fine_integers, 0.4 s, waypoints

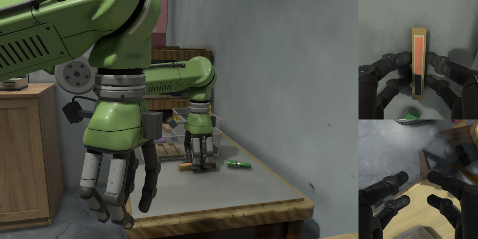R 389 -58 134, -1 0 -100, 17 99 0, 24, tips 18 -20 147, 18 20 147, -18 20 146, -18 -20 146. L 421 378 30, 0 0 -100, -48 88 0, 17, tips 19 16 147, 18 -17 147, -18 -17 147, -18 17 147. Base. Camera 533 -370 337, -21 95 -23, 97 22 1
38907,-5814,13419,-2646,-31248,1,2387,1842,-2011,14681,1842,1976,14651,-1842,1996,14633,-1842,-1996,14634,42051,37793,2953,-7712,30436,53,1747,1858,1634,14682,1842,-1713,14651,-1842,-1662,14668,-1842,1662,14667,0,0,0

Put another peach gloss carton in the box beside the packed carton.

38897,-5822,13427,-2646,-31250,-1,2434,1842,-2021,14679,1842,2017,14697,-1842,2031,14643,-1842,-2031,14644,42042,37807,3033,-7712,30436,55,0,1858,966,14416,1842,-787,14289,-1842,-651,14303,-1842,719,14308,8,3,-1
